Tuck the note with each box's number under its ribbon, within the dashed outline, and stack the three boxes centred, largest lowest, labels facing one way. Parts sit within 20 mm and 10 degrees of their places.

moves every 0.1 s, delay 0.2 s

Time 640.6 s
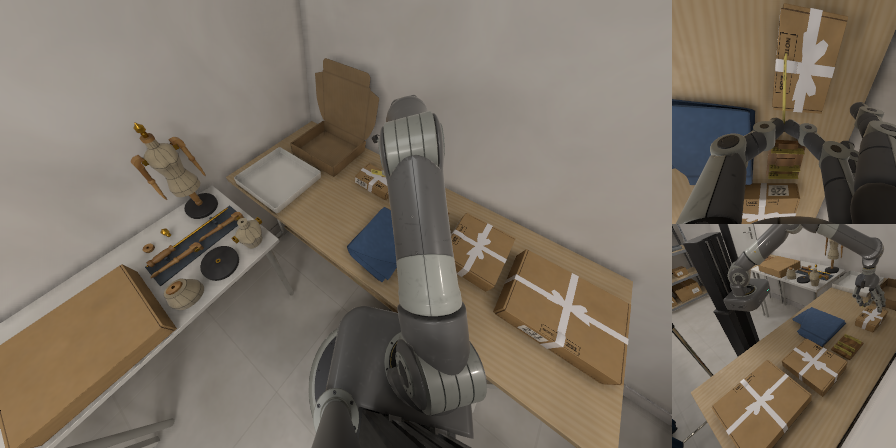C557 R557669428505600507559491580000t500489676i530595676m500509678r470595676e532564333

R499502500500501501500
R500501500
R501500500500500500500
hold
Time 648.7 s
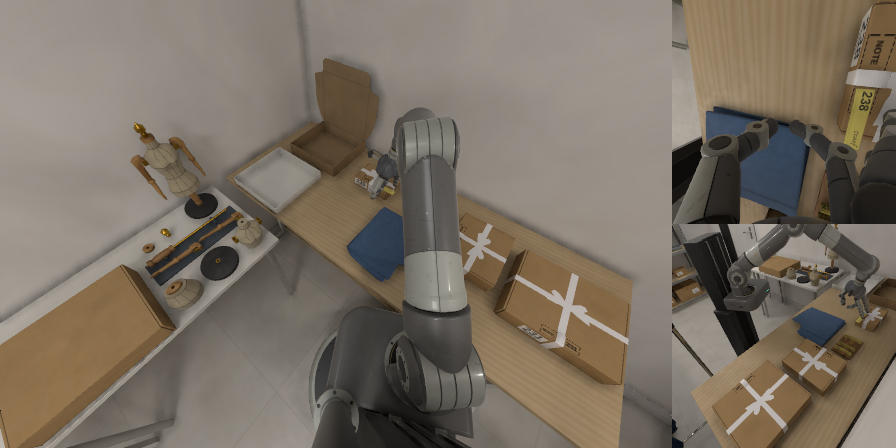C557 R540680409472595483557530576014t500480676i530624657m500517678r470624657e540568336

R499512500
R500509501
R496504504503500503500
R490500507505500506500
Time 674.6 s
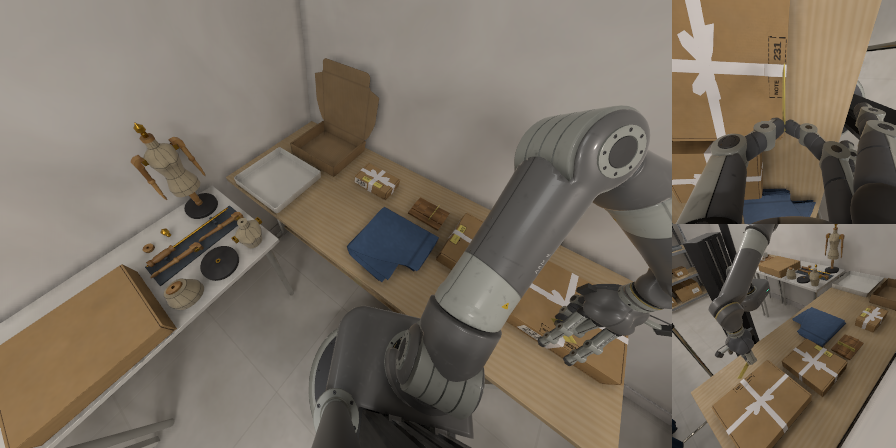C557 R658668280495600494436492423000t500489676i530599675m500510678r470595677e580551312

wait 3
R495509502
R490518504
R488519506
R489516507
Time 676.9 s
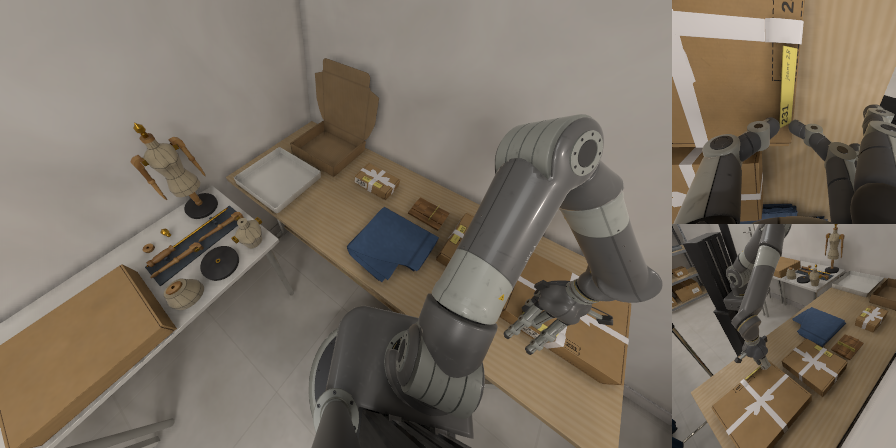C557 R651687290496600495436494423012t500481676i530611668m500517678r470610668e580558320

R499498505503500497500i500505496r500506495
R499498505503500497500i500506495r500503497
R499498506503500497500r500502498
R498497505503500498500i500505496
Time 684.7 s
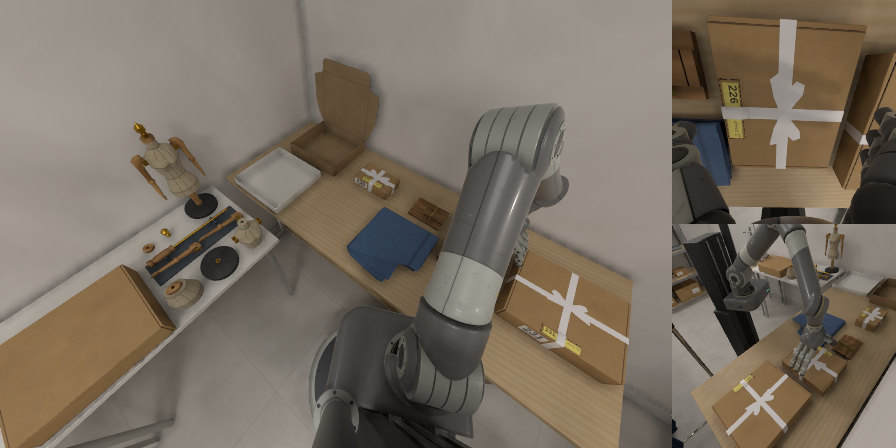C557 R639683354501600499577499436152t500381656i530617661m500617661r470619660e567555322

R500524500
R500524500
R500521499
R500518500
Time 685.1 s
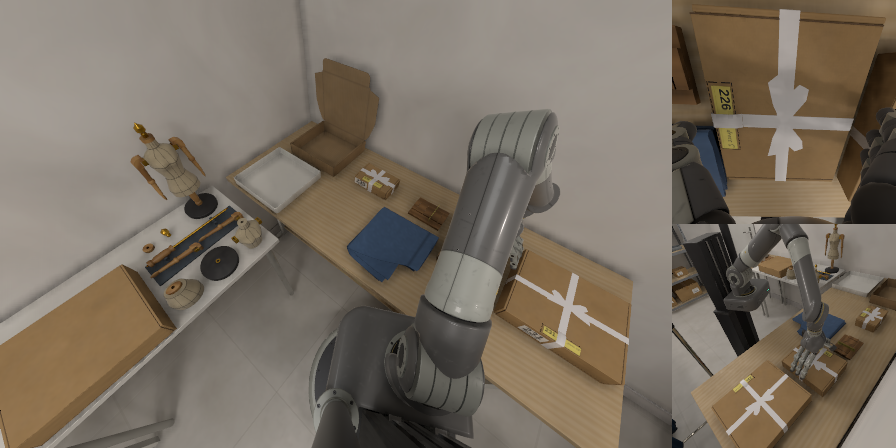C557 R639691354501600499577499436152t500381656i530618660m500617661r470619660e568558325

R500515500
R500512500
R500506500
Rm500502499
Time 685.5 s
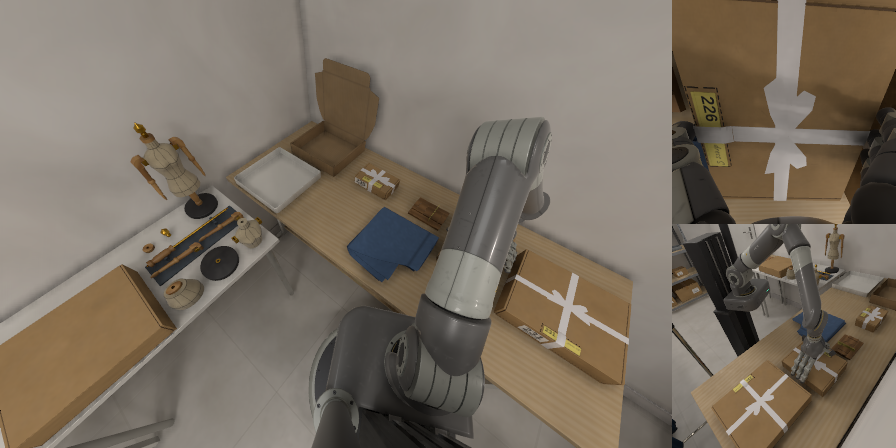C557 R640699354501600499577499436152t500381656i530619660m500617661r470619660e571563327

hold
Ri500495503m500499500r500495503
Ri500494503m500499500r500494503
Ri500498501r500499500
R500500500t500506505m500499501r500500501
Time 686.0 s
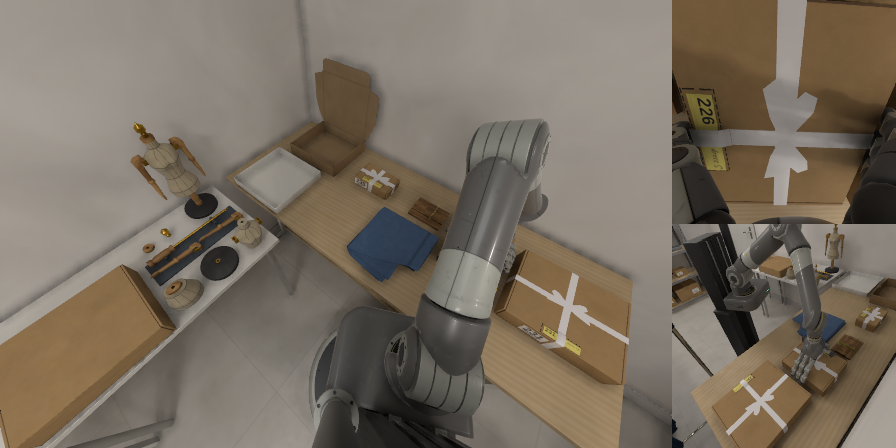C557 R639700354501600499577499436152t500380656i530618660m500618660r470618660e572563328

Rt500514510i500498502m500495504r500498502
Rt500519512i500494505m500492506r500493505
Ri500493505m500491506r500492505
Ri500491505m500490506r500491505
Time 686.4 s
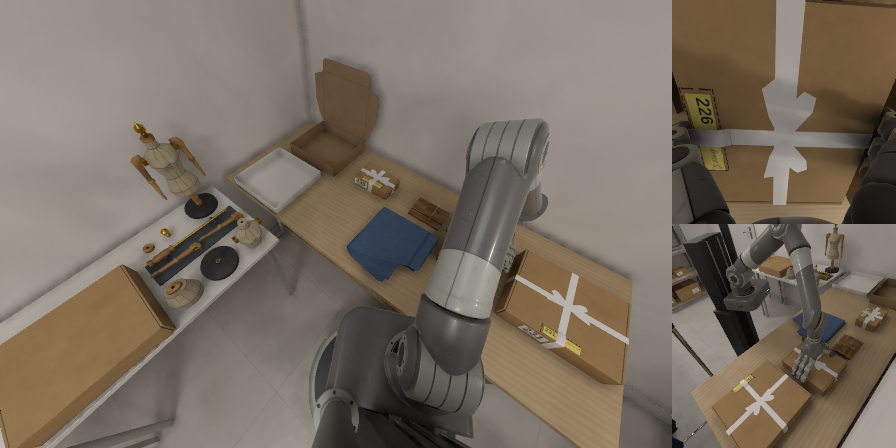C557 R639700354501600499577499436152t500382657i530616661m500616662r470617661e572563328

Ri500491505r500491505
R500499500t500513508
R500497500
R500494500
R500490500
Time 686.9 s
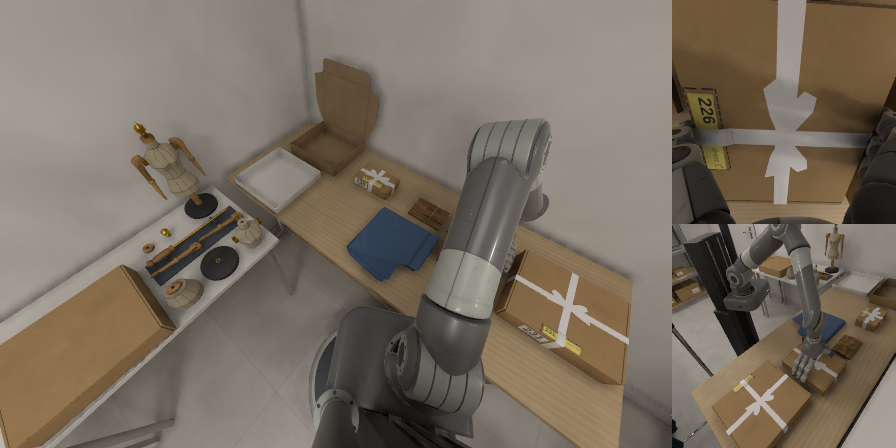C557 R640700354501600500577499436152t500386660i530614663m500614663r470614663e572563328

R500485500
R500479500
R500474500
R500471500t500512508m500491506
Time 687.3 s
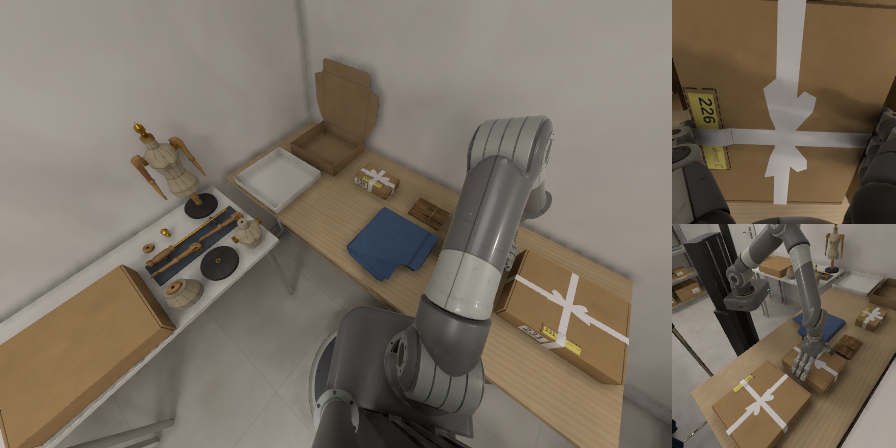C557 R640696354501600500577499436152t500386660i530614663m500614663r470614663e570561326

R500472500
R500475500
R500480500
R500485500
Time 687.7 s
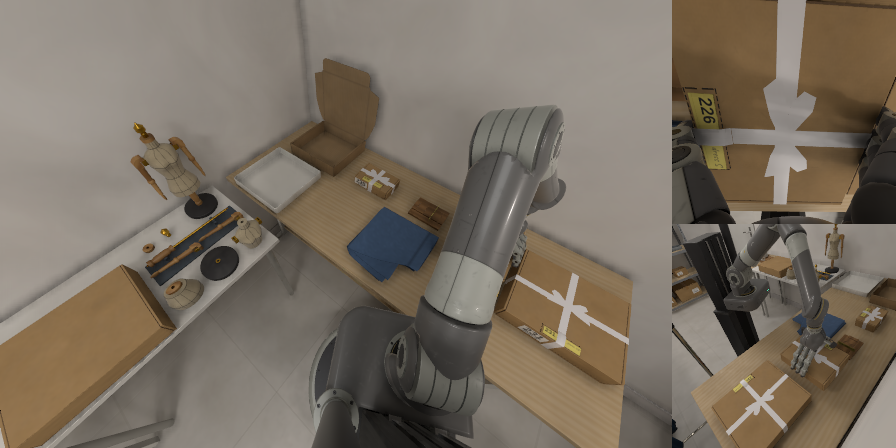C557 R640684354501600500577499436152t500385659i530614663m500614663r470614663e567555323

hold
R500497500
hold
hold
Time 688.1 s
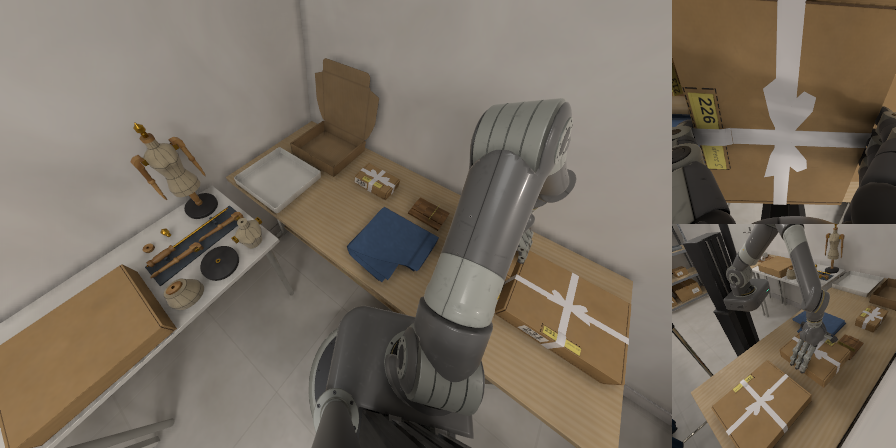C557 R640678354501600500577499436152t500385659i530613663m500614663r470614663e565552320

R509499492500493500500i500494504m500490506
R519499485500485500500
R526498480500481501500
R528498478500480501500t500512508
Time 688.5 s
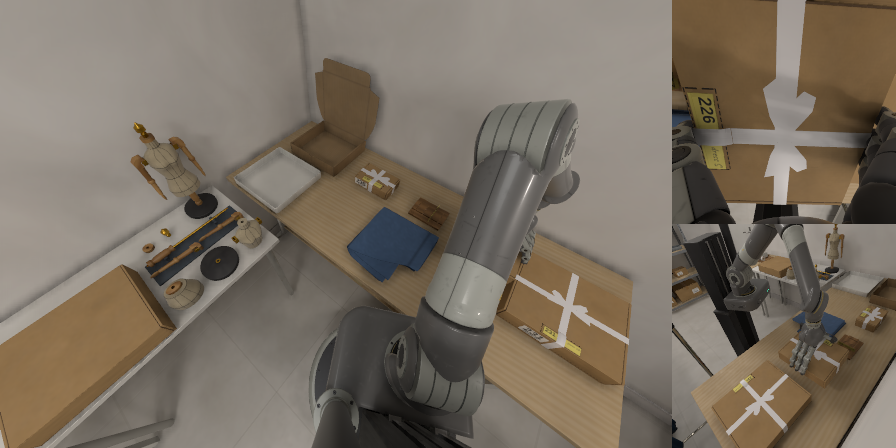C557 R642678351501600499582499442152t500385659i530613663m500614663r470613663e567552320

R528498475500479500500
R529499473500477500500
R530498472501477500500
R530498472501477500500
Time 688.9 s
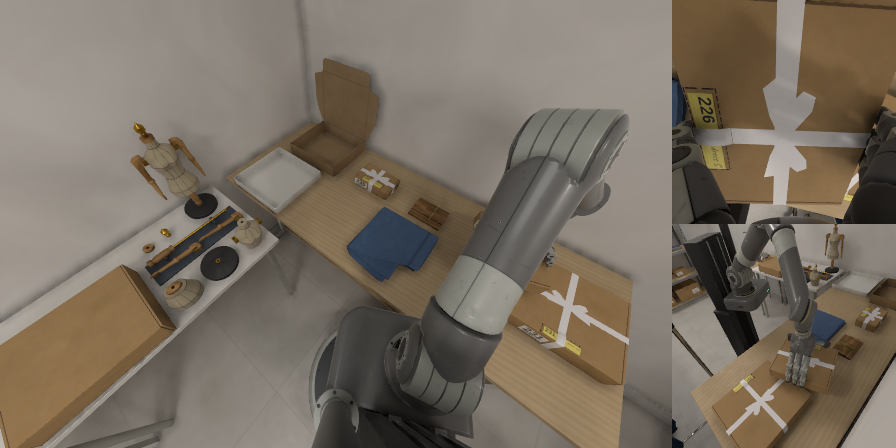C557 R655678341501600499596499472152t500385659i530613663m500613663r470613663e578551314

R529499470500477500500
R528499470500477499500
R528499469500477499500
R527498468500477500500
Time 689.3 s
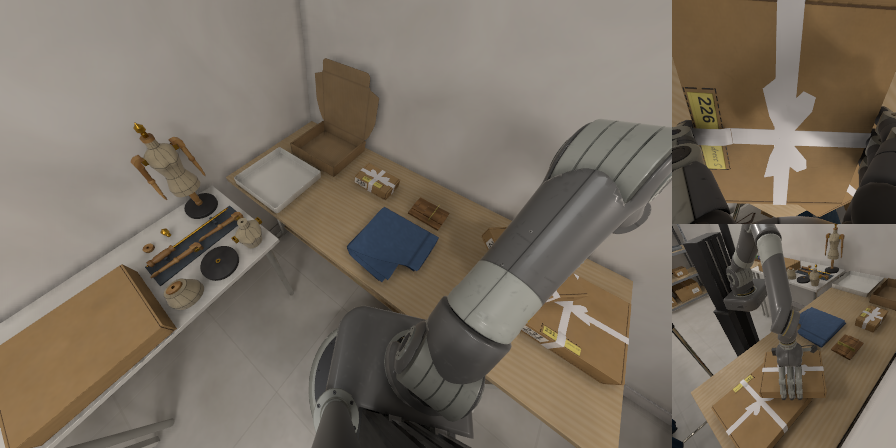C557 R668678328500600500600500509152t500385659i530613663m500613663r470613663e589551306

R527499467500477500500
R526499467500477500500t500512507m500490506
R525499467500478500500
R523500467500479500500
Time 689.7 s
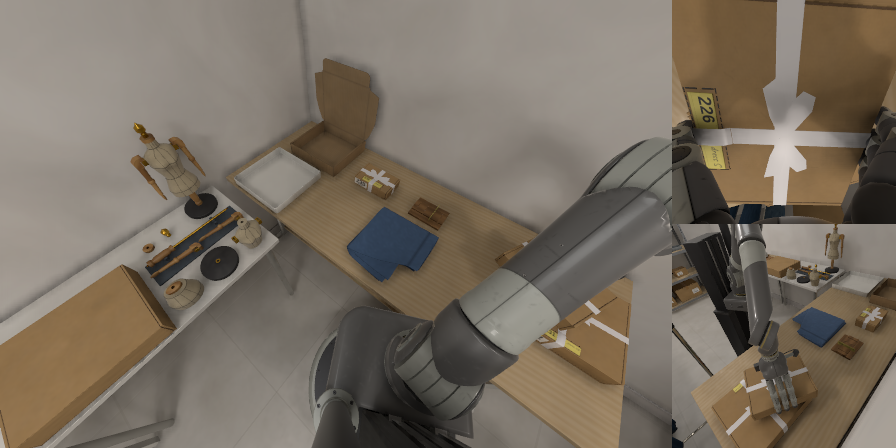C557 R680678314501600500590499544152t500385659i530613663m500613663r470613663e599552297

R520502471500481499500
R516504476500484499500
R511507483500489500500
R507510489500493500500
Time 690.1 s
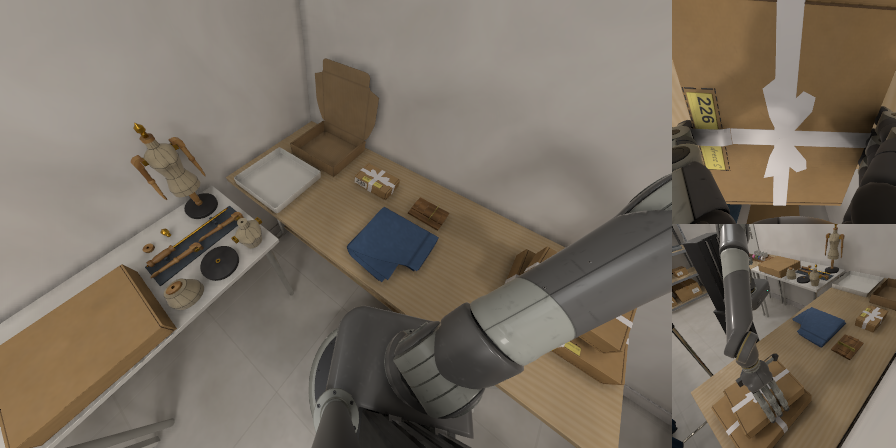C557 R690679301501600501571499570152t500385659i530613663m500613664r470613663e608554288

R503510495
R501508498
R500505499t500511507i500495503m500489506
R500503500500499500500t500508505i500496502m500492505r500495503
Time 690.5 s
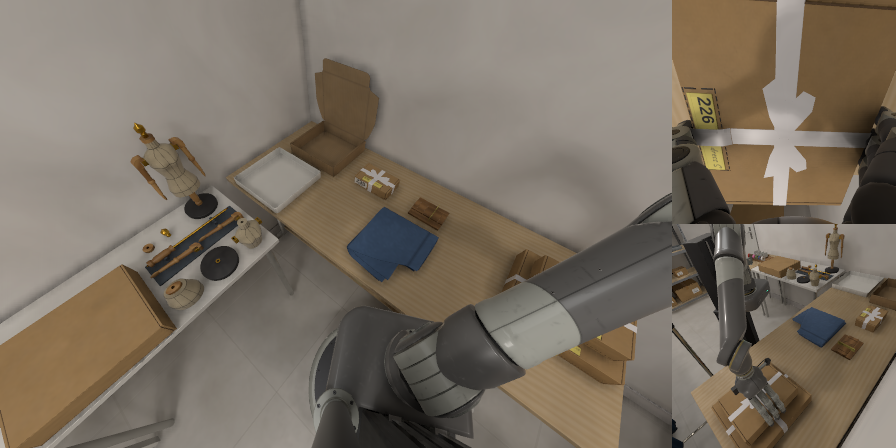C557 R693683296501600501564499577152t500385659i530613663m500613664r470613663e612557285

Rt500503502i500499501m500498502r500498501
Rt500501500i500501499m500501499r500501499
R499500500i500502499m500502499r500502499
Rt500501501i500501500
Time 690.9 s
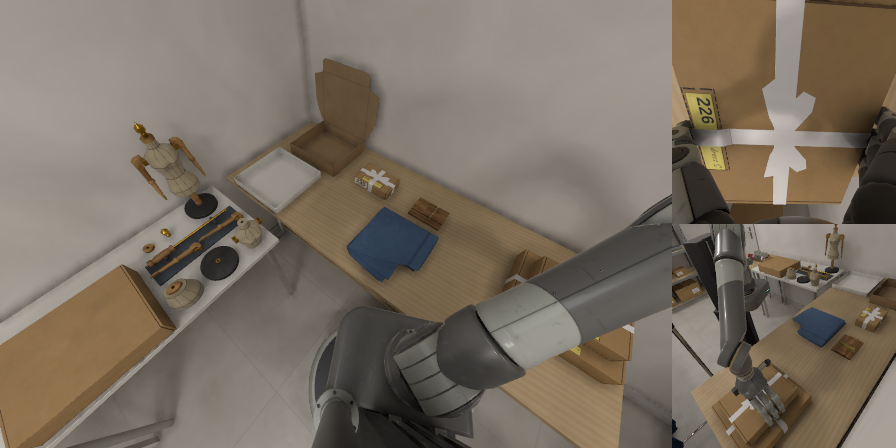C557 R693684296501600501564499577152t500384658i530614663m500614663r470614663e613558285

hold
Rt500502502m500499501
Rm500498501
Rt500503502i500498501
Rt500503503m500498502r500499501
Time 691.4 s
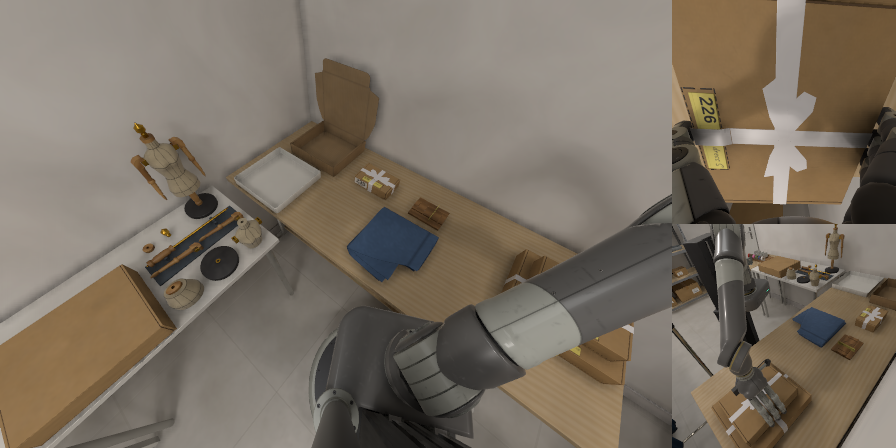C557 R693684296501600501564499577152t500383657i530616662m500617662r470616662e613558285

R500493500t500504503m500498502
R500483500
R499475502
R498472503500500500500t500499500m500502498
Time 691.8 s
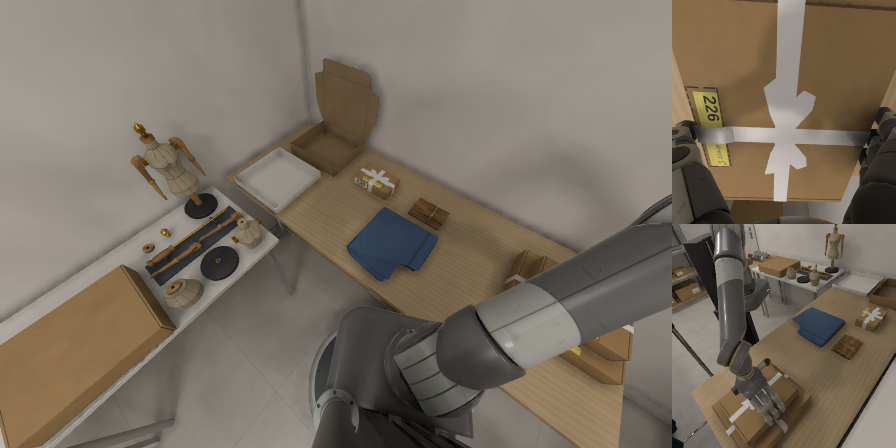C557 R693682296501600501563499577152t500384659i530615662m500615663r470615662e612557284

R497471506501500498500t500504505i500491506m500494503r500491506
R496469512503500496500t500507507i500488508m500490506r500489508
R492466520504500495500t500511509m500490507r500490507
R489465528505500493500t500513510i500489508m500489508r500489508
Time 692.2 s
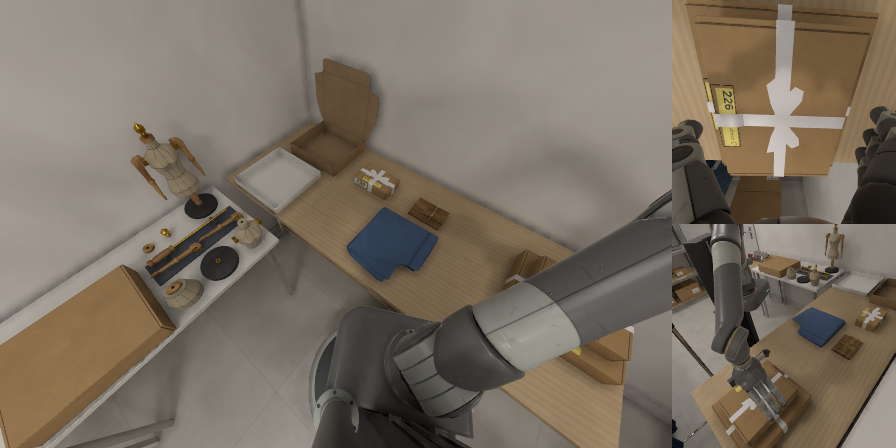C557 R692670299503600502563496577152t500386661i530611665m500612664r470611665e607551283

R486468536507500491500t500513509i500488508m500487509r500485509
R482473543509500490500t500515508i500487507m500486508r500485507
R478481549510500489500t500517505i500486504m500485505r500485504
R476489552510500489500i500487502m500486502r500488501
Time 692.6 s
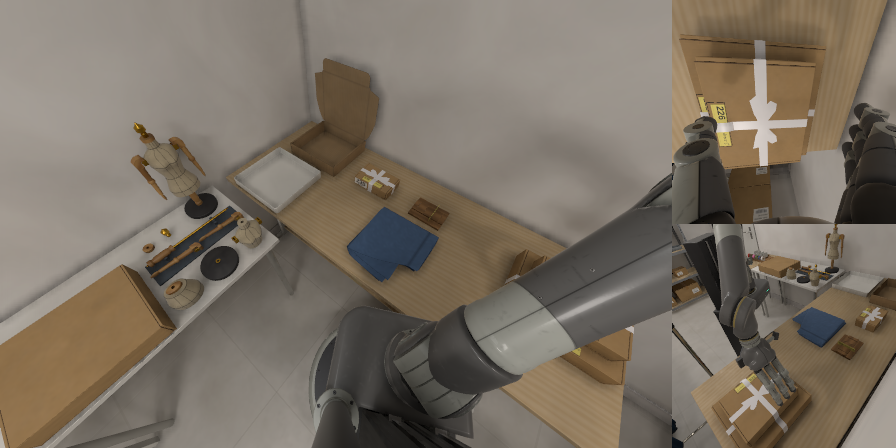C557 R687655313516598512562481576152t500400672i530597675m500598674r470596675e595541282

R474495552510499491500t500504501i500493501m500489501r500494501
R472499553510499492500t500494499i500494500r500495500
R471500553510499493500i500496500m500497500
R469500553509499494500t500503500m500498500
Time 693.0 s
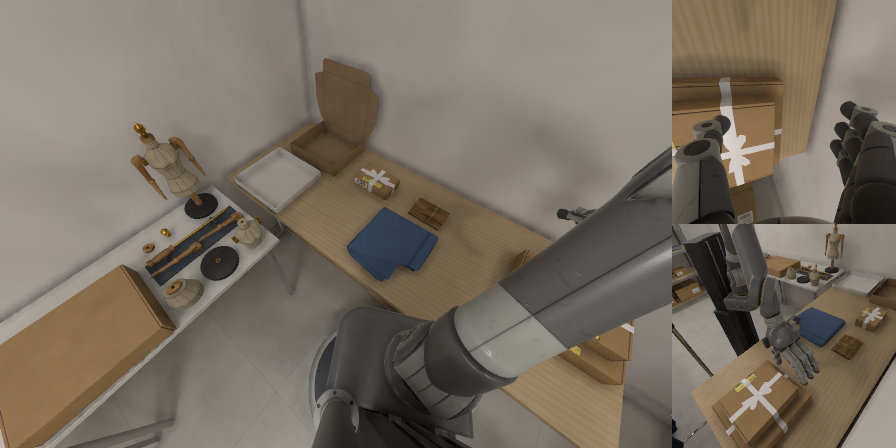C557 R676651336530592526557460572145t500413676i530583678m500581678r470582678e582534281

R468501550508499496500t500509500
R466501550508499498500t500505501i500498500m500498500r500498500
R466500549507499499500t500508503i500494501m500494501r500494501
R464500549506498500500t500503500i500499500m500499500r500499500
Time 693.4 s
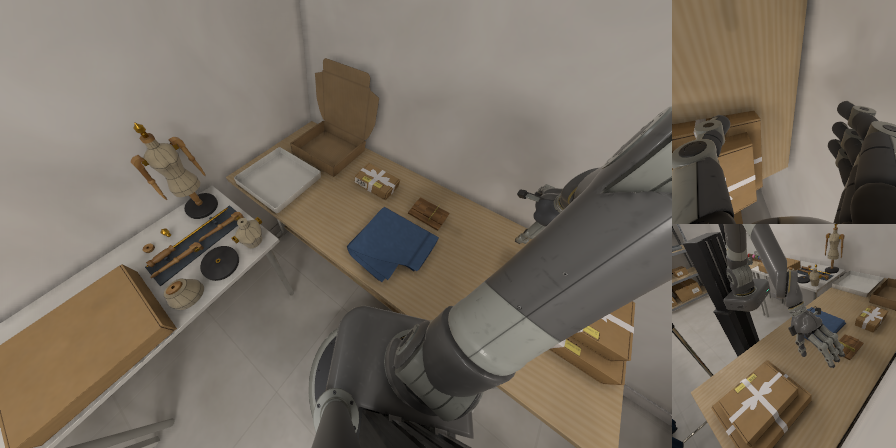C557 R662651359537585538553447566141t500415676i530579678m500579678r470579678e576532284

R462500548506498502500t500509502i500497501m500497501r500497501
R461500546505498504500t500501498i500503499m500503499r500503499
R460500545504498505500
R459500545503498505500t500498498
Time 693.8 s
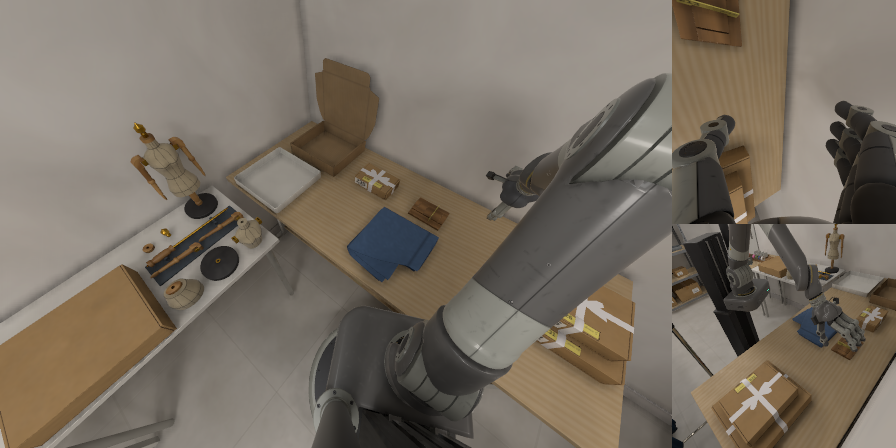C557 R646651381534581547553442562131t500421678i530575679m500575679r470575679e571533291

R458500543502497507500
R458499542501497508500i500501500m500501500r500501500
R456499540501497509500
R454500539500497509500e488509519
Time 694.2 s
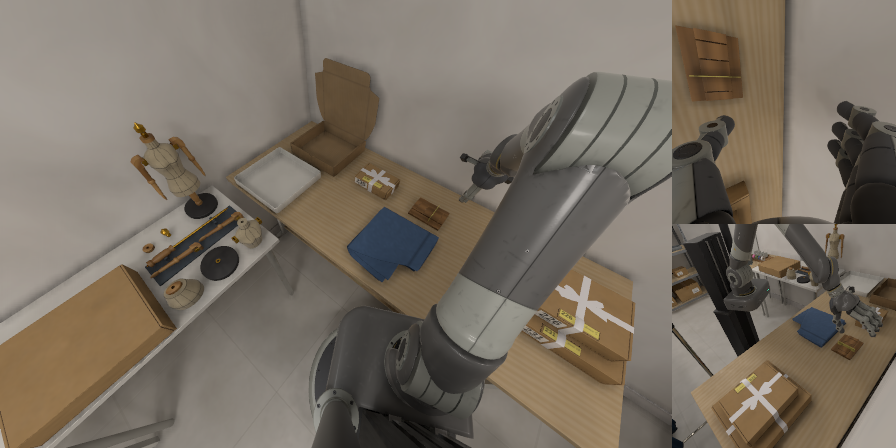C557 R628651401525583551556445562135t500419676i530578678m500578678r470578678e566535299

R453500537499497510500
R452499537498497511500
R452499535497497512500
R451500533497497513500
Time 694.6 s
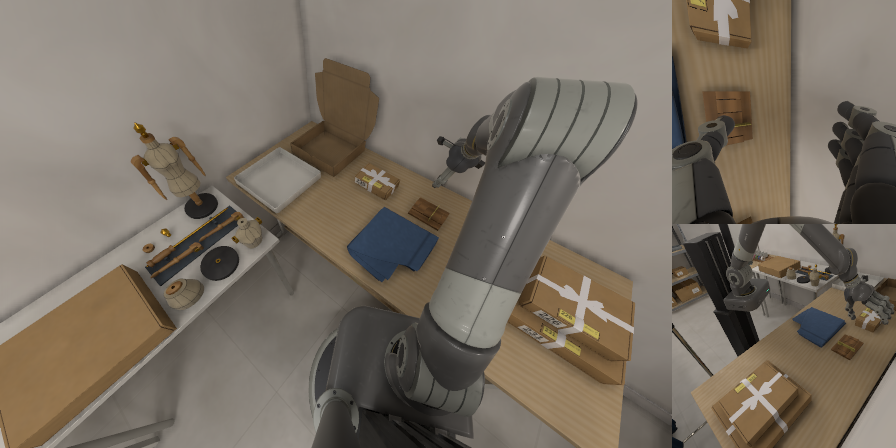C557 R606651418510586550561455565136t500419676i530579678m500579678r470579678e561540308

R450503532497496513500
R451506530496496513500
R452513527496496513500
R455522524496497513500
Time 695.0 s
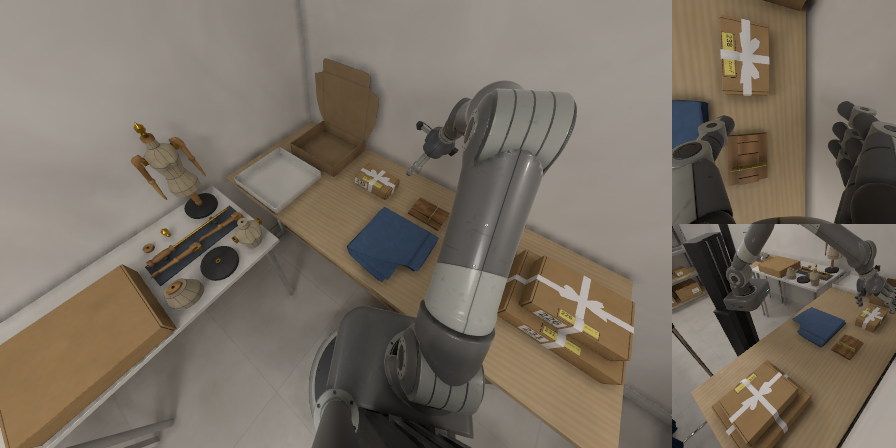C557 R584652433491589545565471570136t500419676i530579678m500579678r470579678e558547317

R460531520496497511500
R465539517496497510500
R470541514497498509500
R476540511498499507500
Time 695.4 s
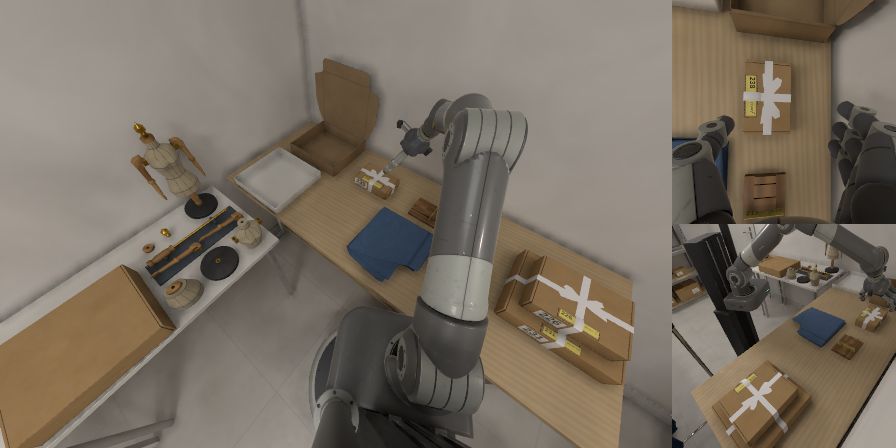C557 R564663443473589537565488575136t500419676i530579678m500579678r470579678e559559328

R481533508498499505500
R486525506499499504500
R492515504500499503500
R496508502500500502500
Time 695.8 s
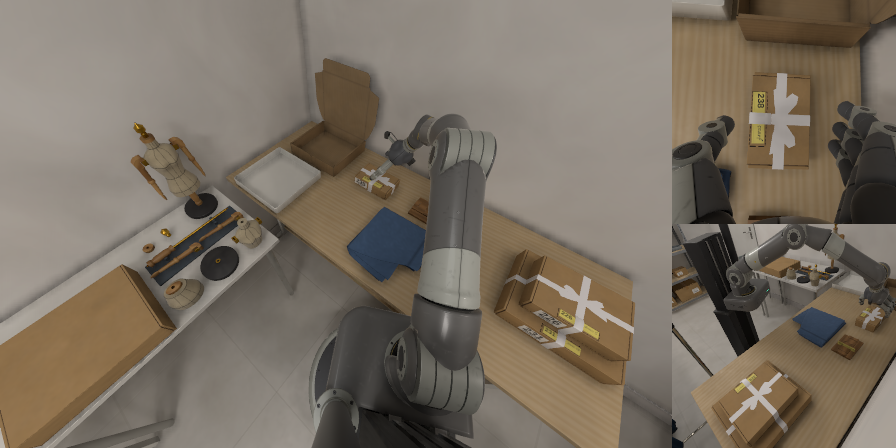C557 R553679447463587532564498577136t500419676i530579678m500579678r470579678e560574338

R498503501
R499501500500500500500
hold
hold
